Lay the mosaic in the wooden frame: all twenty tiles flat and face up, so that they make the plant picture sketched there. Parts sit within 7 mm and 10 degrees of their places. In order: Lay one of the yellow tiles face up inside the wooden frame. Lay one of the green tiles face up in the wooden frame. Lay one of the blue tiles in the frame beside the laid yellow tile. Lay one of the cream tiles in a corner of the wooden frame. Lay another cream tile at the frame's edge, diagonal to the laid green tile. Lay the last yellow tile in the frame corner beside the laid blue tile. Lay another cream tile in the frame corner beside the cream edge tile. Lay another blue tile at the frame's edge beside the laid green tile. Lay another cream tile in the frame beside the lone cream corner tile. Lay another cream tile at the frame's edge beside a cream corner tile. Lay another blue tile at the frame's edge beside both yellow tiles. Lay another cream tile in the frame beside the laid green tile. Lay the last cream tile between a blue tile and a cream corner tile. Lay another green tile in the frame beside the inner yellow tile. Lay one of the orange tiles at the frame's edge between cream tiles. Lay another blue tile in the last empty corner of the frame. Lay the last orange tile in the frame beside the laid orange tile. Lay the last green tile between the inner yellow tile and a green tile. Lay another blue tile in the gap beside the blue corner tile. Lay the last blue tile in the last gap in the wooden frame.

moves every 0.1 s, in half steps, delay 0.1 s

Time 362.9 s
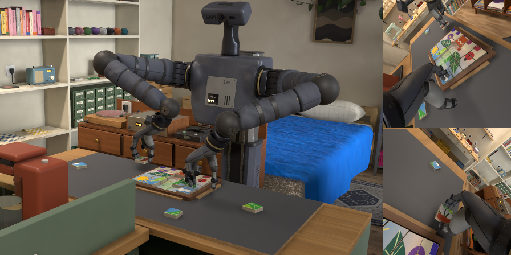C512 R462621660502600503411500545040t515520624i523575626m506575625r490540561l479539555e422538682 L515620591506600496582492443061t515491624i523415626m506415625r490459564l479461559e601544596

R561494435506410491500r500501497l500501498 L575500465503510503500r500501501e554510516
R561498435504408489500e534482473 L573502464502510502500
R561500435503408486500e527482481 L573502464502510502500
R561502433503408486500r499501498l500501499e515488489 L573506464503510503500
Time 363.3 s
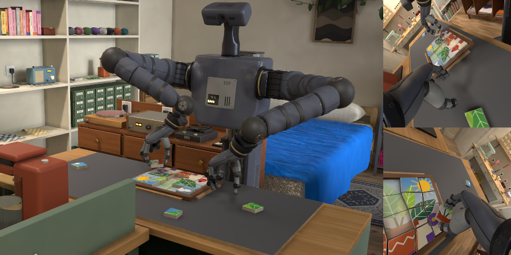C512 R475620646505599509403507477040t515520624i523575626m506575625r490541558l479540553e431534673 L532620583503600497578496437061t515491624i523415626m506415625r490460566l479461559e613547599

R561506435501410484500e505498497 L573512466504508501500
R554504440499418484500 L564512467502508502500
R545504450499432485500r500502499l500501499 L553512472502508502500
R529506467500454490500 L536510483
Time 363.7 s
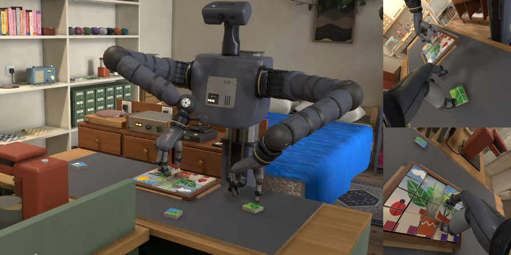C512 R488621632507599515438517423040t515520624i523575626m506575625r490541556l478541552e433533672 L547622576500600499573500432061t515491624i523415626m506415625r490460566l479461559e620549602

R516504481499474494500 L521506490500502500500
R506502493499488496500 L509502496
R500500498
hold
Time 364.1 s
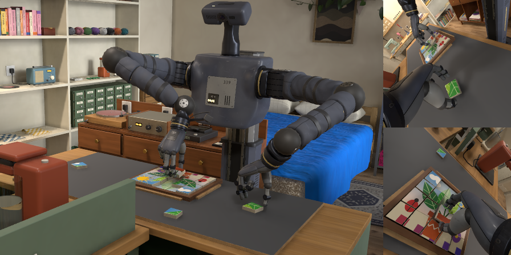C512 R492621629508598517454519413040t515520624i523575626m506575625r490543556l478542551e433534672 L551623574500600500572500431061t515491624i523415626m506415625r490460566l479461559e622551603

hold
hold
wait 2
R500504502498500498500 L500508502t500498500i500501500m500501500
R500510502497500497500 L502518502t501493500i500503500m500504500r500500499l500500499
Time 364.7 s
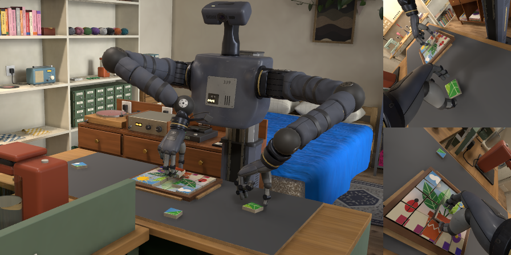C512 R492621629509598517454519413040t515520624i523575626m506575625r490543556l478542551e432534672 L551623574500600500572500431061t515491624i523415626m506415625r490460566l479461559e622551603

R500514500 L502520502t500498500i500501500m500501500r500500501l501500500
R500512500 L500518500t500492499i500504499m500504499r500500499l500499499
R500508500 L500514500t500502500i500501500m501500500r500500501l500500501
R500506500498500500500 L500510500
